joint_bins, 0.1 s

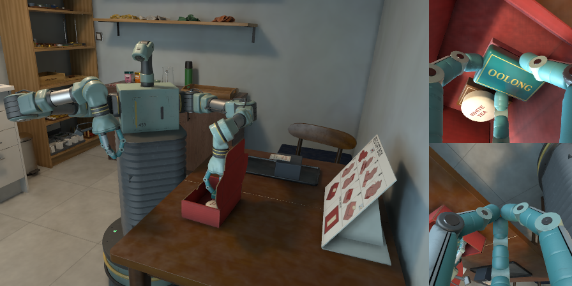R joints 104 53 -79 121 138 -108 -53, 429 -192 178, 15 22 -96, -93 38 -6, 3, tips 0 -9 146, 8 4 147, -8 5 146. L joints 95 26 -96 75 -119 108 120, 585 161 49, -2 2 -100, -27 96 3, 48, tips 0 32 146, 25 -14 146, -31 -17 146. Torso joints 195. Base. Camera 1543 -247 620, -87 35 -34, 36 93 4

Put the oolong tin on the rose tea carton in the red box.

130 117 128 114 131 128 127 6 128 128 128 128 128 128 128 128 128 128 128 128 128 128 128 128 60 129 138 132 137 122 133 116 120 134 128 128 128 128
